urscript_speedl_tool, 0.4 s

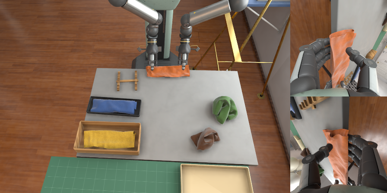R 9 1073 917, -1 74 -67, 3 67 74, 29, tips 0 -24 145, 23 23 147, 0 23 147, -23 24 146. L 207 1073 914, -6 73 -68, -5 -68 -73, 33, tips 0 28 145, 23 -23 146, 0 -23 146, -23 -24 147. Base. Camera 1870, -3 84 54, 100 4 0

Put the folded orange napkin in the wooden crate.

speedl(in_tool([0.001, 0.000, -0.003, 0.00, 0.00, 0.00]), a=5) # right
rq_move(210) # right
set_thumb([0.000, 0.003, -0.001]) # right
set_index([0.000, -0.003, 0.000]) # right
set_middle([0.000, -0.003, 0.000]) # right
set_ring([0.000, -0.003, 0.000]) # right
speedl(in_tool([-0.002, 0.000, -0.004, 0.01, -0.01, -0.01]), a=5) # left
rq_move(208) # left
set_thumb([0.000, -0.011, 0.000]) # left
set_index([0.000, 0.008, 0.000]) # left
set_middle([0.000, 0.004, 0.000]) # left
set_ring([0.000, 0.007, 0.000]) # left
set_base([0.000, 0.000, 0.000])
